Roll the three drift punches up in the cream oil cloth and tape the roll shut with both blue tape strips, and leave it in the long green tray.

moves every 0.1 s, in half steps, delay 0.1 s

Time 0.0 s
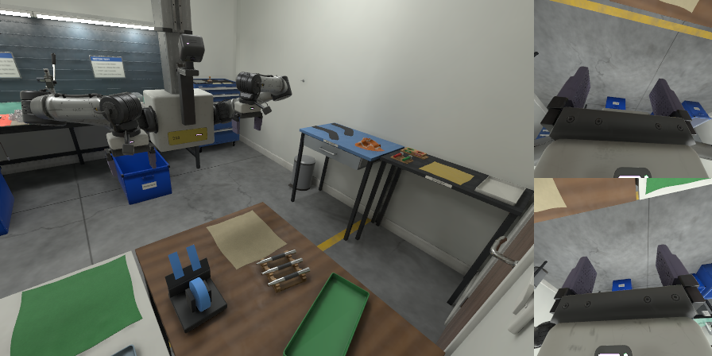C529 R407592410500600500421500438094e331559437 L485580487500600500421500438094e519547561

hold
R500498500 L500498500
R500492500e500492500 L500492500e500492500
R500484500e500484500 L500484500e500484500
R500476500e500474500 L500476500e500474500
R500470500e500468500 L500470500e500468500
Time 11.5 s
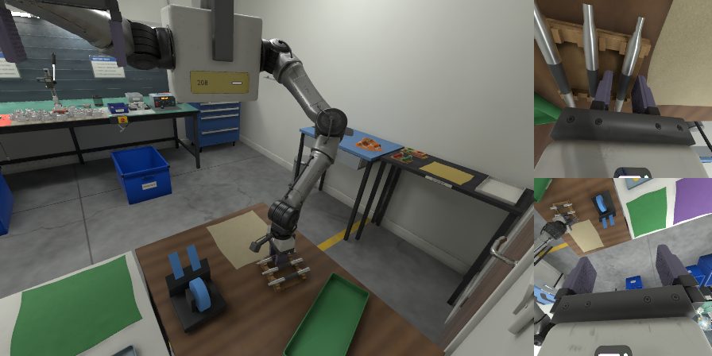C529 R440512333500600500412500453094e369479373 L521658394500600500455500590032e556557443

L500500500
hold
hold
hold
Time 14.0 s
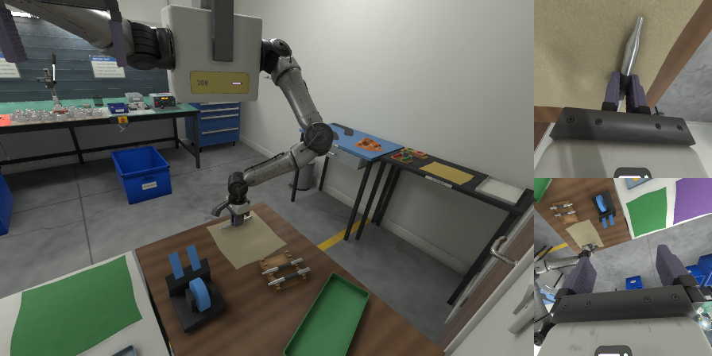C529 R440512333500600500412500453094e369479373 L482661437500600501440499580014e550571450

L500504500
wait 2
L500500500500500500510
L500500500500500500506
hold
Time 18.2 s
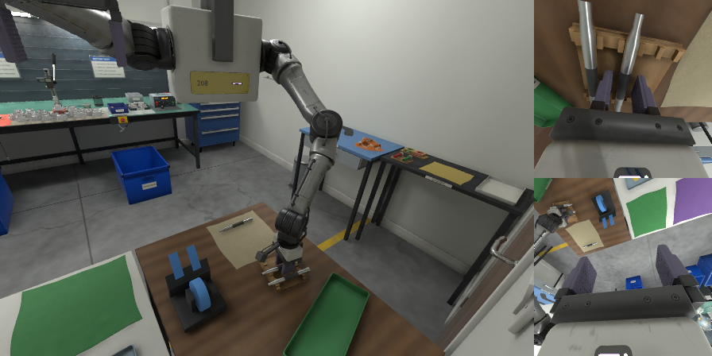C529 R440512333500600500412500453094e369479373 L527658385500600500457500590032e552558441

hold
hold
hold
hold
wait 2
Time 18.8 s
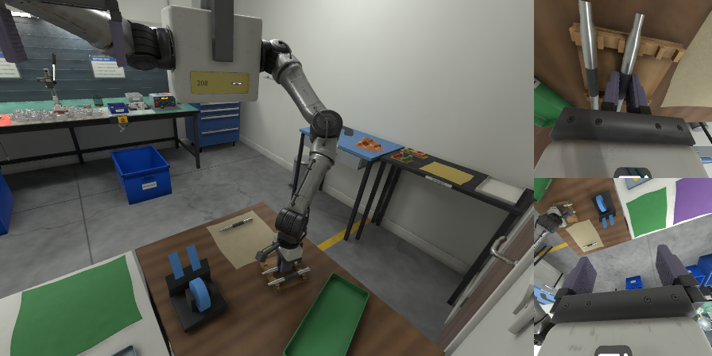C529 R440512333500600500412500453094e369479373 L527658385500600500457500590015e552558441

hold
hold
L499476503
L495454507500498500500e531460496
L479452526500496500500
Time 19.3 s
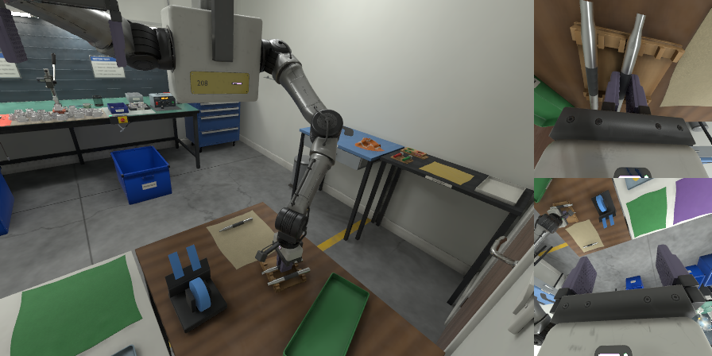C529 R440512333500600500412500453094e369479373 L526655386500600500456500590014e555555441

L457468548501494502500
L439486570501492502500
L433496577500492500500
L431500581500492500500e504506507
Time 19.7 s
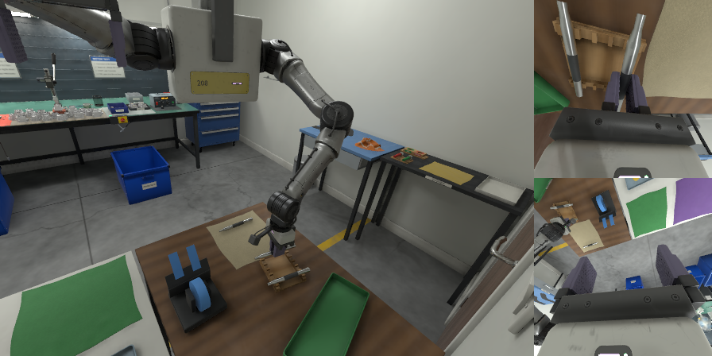C529 R440512333500600500412500453094e369479373 L518650394500600500453500588014e560551442

L429500582501490502500e498510505
L431498581500490500500e494516505
L431500581502490499500e490524507
L431500581502492499500e487530509
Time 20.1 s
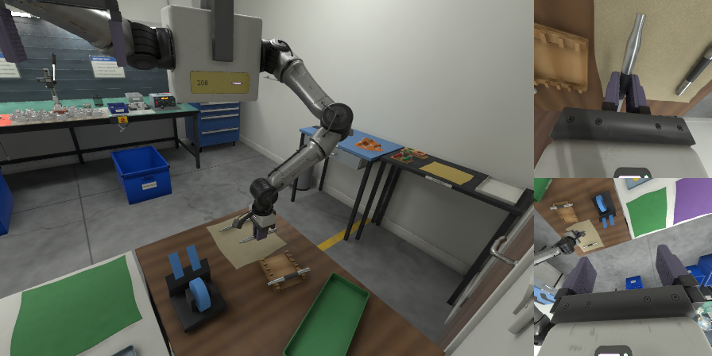C529 R440512333500600500412500453094e369479373 L502650414500600499446501584014e560555444

L431502578501492502500e483534511
L441512567501492502500
L456526551500494500500
L477540529
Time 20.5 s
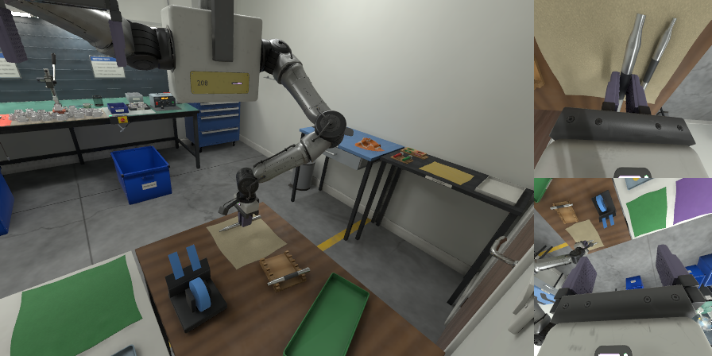C529 R440512333500600500412500453094e369479373 L488651429500600500441500581014e555563446

L490550512
L498544501
L500532500
L502516499
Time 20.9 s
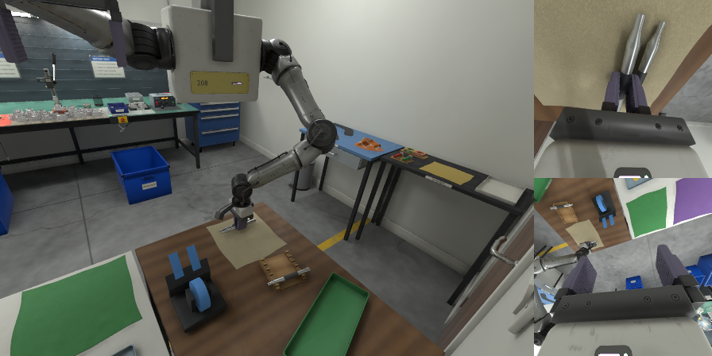C529 R440512333500600500412500453094e369479373 L486660432500600500441500581014e552568448

hold
hold
L500500500500498500510
L500500500500498500506
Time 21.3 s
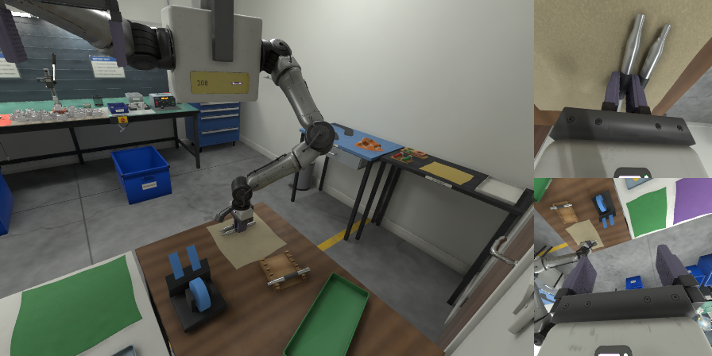C529 R440512333500600500412500453094e369479373 L486662432500600500441500581014e551569449

L500500500500500500500
hold
L500496500
L500474500e509482491
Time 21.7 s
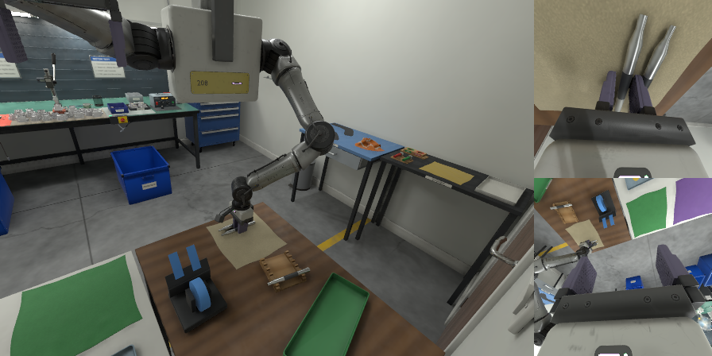C529 R440512333500600500412500453094e369479373 L486662432500600500440500580021e551569449

L503450496e519468484
L514440482500502500500
L528446466
L546464444500506500500
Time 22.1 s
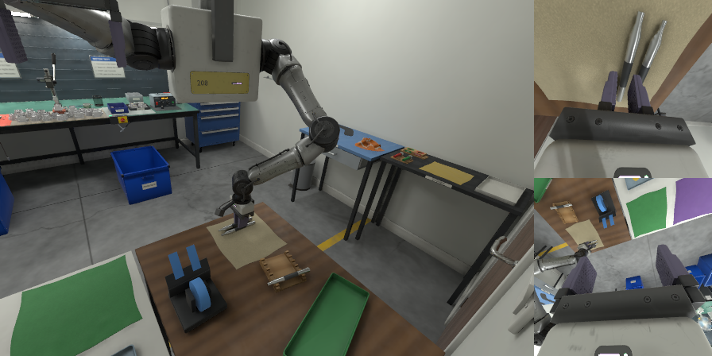C529 R440512333500600500412500453094e369479373 L488652430500600500441500581020e556561446

L560482424500508500500
L569492413500508500500e517460485
L570494410500508500500e510464484
L570494412500508500500e506470486
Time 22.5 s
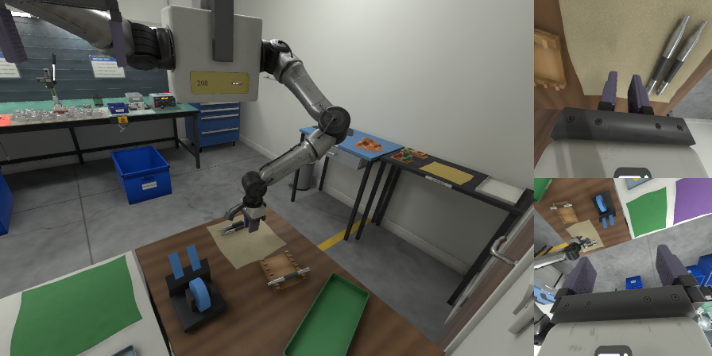C529 R440512333500600500412500453094e369479373 L499649416500600500445500583020e559555444

L569494413500508500500e501478488
L569494413500508500500e497484488
L569494413500508500500e489492487
L570494412500508500500e485498487
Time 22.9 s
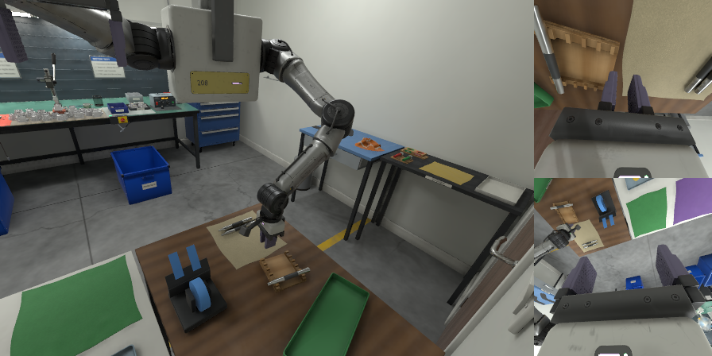C529 R440512333500600500412500453094e369479373 L516647395500600500450500587020e559549440

L568494416500508500500e478504486
L558496427498508501500e475508486
L545496442497506499500
L525498470499504498500
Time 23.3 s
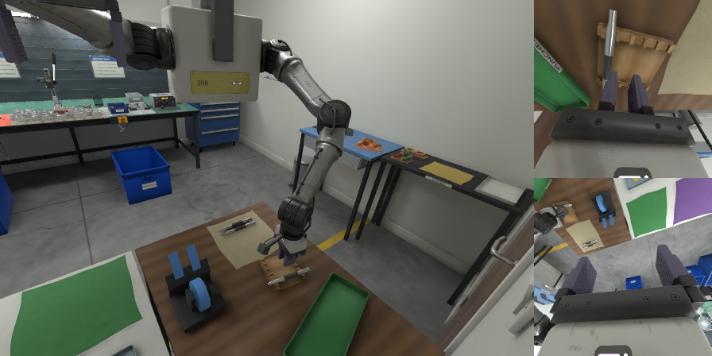C529 R440512333500600500412500453094e369479373 L528646379499600500455499589020e556550438

L507500492
L500502500
hold
hold
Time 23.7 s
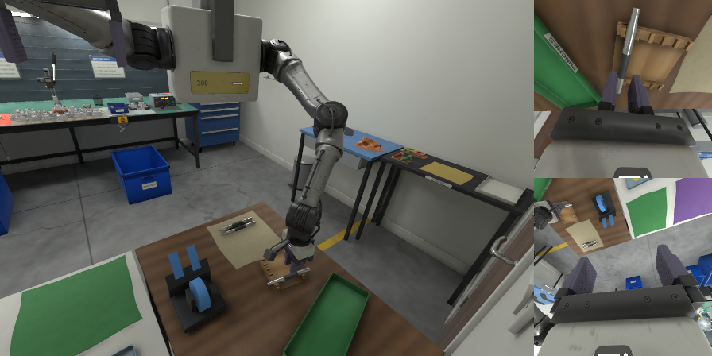C529 R440512333500600500412500453094e369479373 L531646375500600500456500590020e553551437

hold
L498518501500500500512
L498536501500502500500
L496544502
L498540501
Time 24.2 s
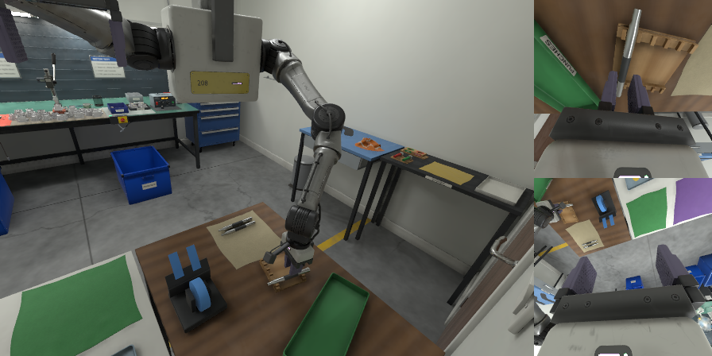C529 R440512333500600500412500453094e369479373 L531650375500600500457500590020e551554437

L500536500
L500532500
L500520500
hold
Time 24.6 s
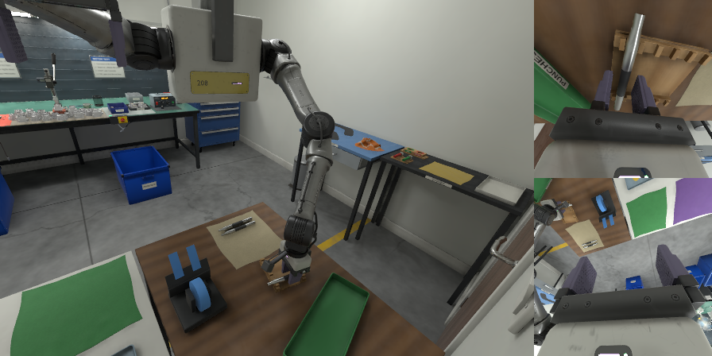C529 R440512333500600500412500453094e369479373 L531658375500600500457500590032e544560438

hold
hold
L500500500500500500468
hold
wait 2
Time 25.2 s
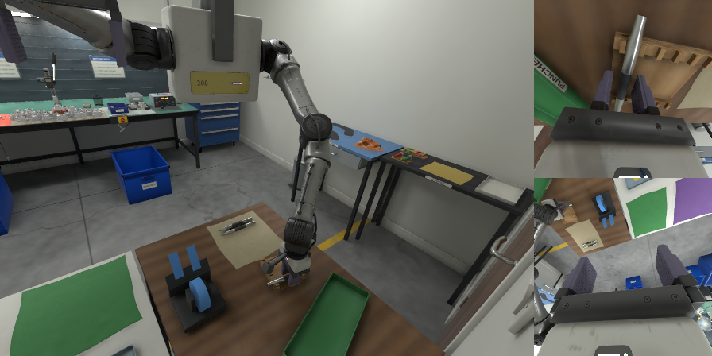C529 R440512333500600500412500453094e369479373 L531658375500600500457500590032e544561438

hold
hold
hold
hold
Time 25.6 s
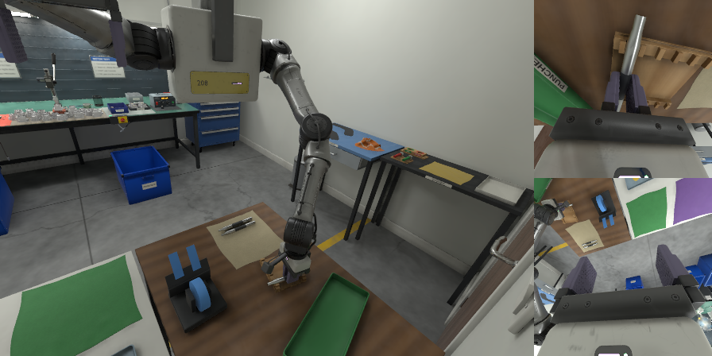C529 R440512333500600500412500453094e369479373 L531658375500600500457500590014e544561438

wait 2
L499474503
L495452507
L480452528500498500500e556450501
L456470555500494500500
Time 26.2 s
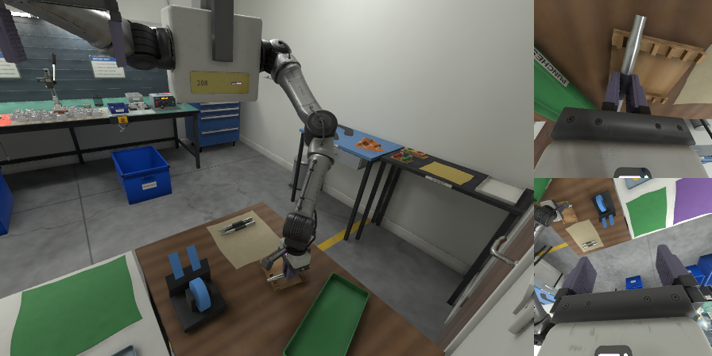C529 R440512333500600500412500453094e369479373 L530654376500600500457500590014e549557438

L440486576500492500500
L432494584501490502500
L430498585501490502500e518494509
L430500585502490499500e508500507
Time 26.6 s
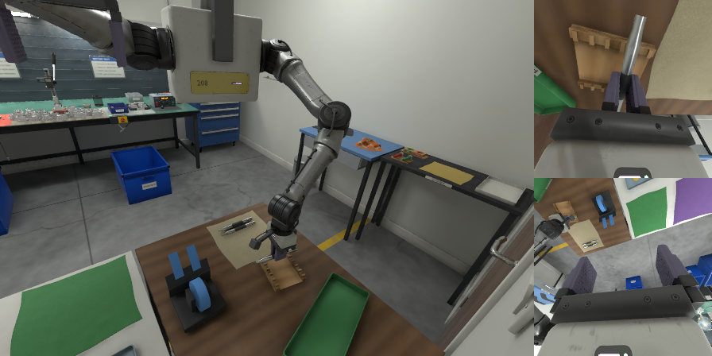C529 R440512333500600500412500453094e369479373 L517649393500600500451500587014e559551441

L431500587502490499500e504508507
L431500587501490502500e501516511
L431500587501490502500e496522511
L433502582500490500500e489528510
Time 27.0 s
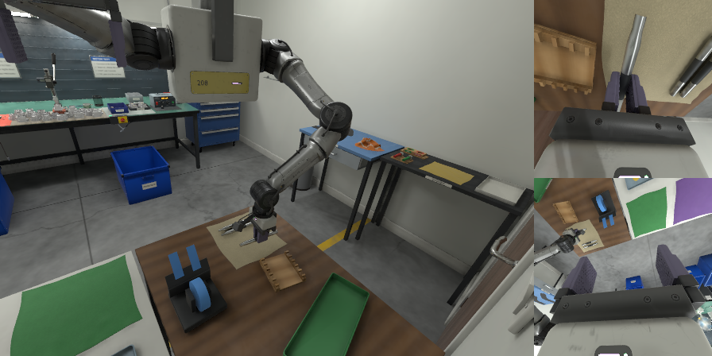C529 R440512333500600500412500453094e369479373 L504649409500600500446500584014e559552442

L440512574500492500500e483536511
L453522559500494500500e481538511
L472538534e477538511
L488550512e476534510
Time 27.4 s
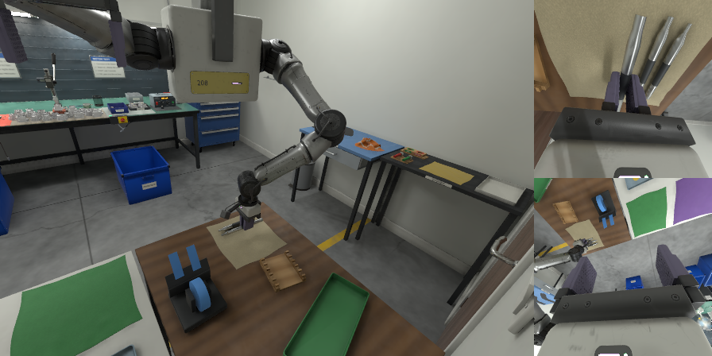C529 R440512333500600500412500453094e369479373 L492652425500600500441500581014e556559444

L497546504e479526508
L501534502
L502518499
hold
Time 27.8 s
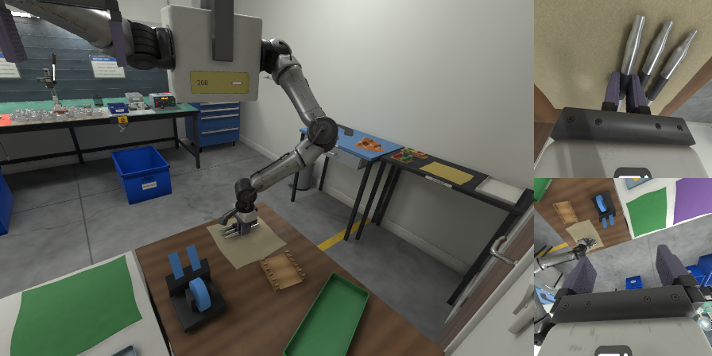C529 R440512333500600500412500453094e369479373 L490661427500600500441500580014e552565446

hold
hold
R504526518500492500460 L500500500500500500510
R509552536500482500460 L500496500500500500506
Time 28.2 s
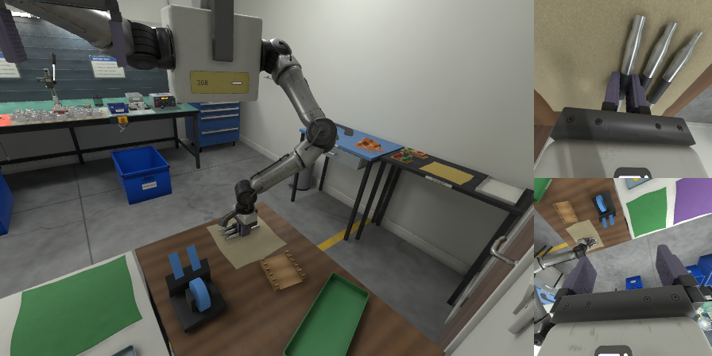C529 R440512333500600500412500452094e369479373 L490662426500600500441500580014e552566446

R512574552500474500460 L499474503
R515580557500472500460 L499450507
R515586562500470500460e486528498 L502454532
R515586562500470500460e492524497 L504474567
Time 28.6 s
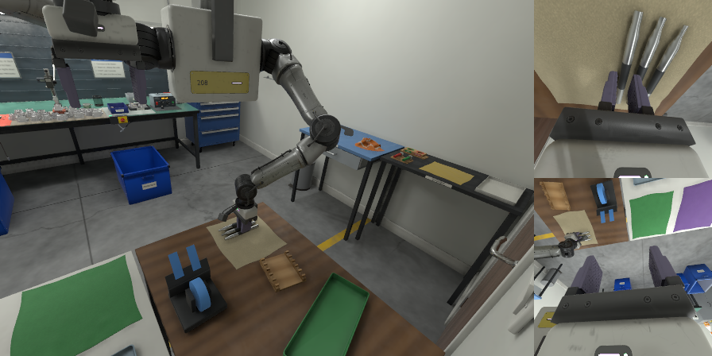C529 R443528344500600500423499437069e366485372 L490655427500600500441500581020e554563446

R515588562502470499460e497526495 L502494595e531522545
R515588562502470499464 L503506601e530540566
R515588562500470500500 L502510590
R515586562500470500500 L501510571
